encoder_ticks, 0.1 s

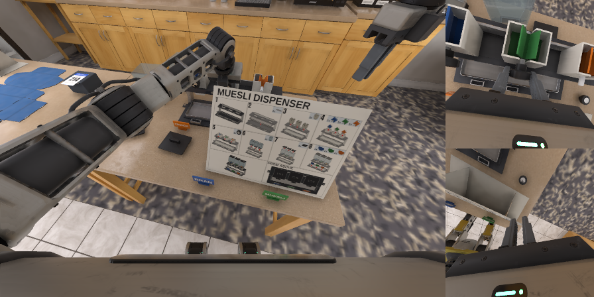R joints 119 57 -105 89 -74 100 6, 457 -330 1113, 0 0 -100, 44 -90 0, 12. L joints 72 -2 -60 49 -140 73 32, 653 -18 958, 50 -12 -86, -22 -98 0, 40. Torso joints 429. Base. Head 0 54. Camera 110 1 1293, 58 0 -81, 0 -100 0
3407,2696,848,3064,1201,3183,2112,12,2863,2020,1368,2610,453,2882,2413,40,429,0,0,2048,2048,2667

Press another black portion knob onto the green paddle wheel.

3407,2696,848,3063,1201,3183,2111,12,2851,2037,1363,2650,441,2878,2432,30,429,0,0,2048,2048,2667
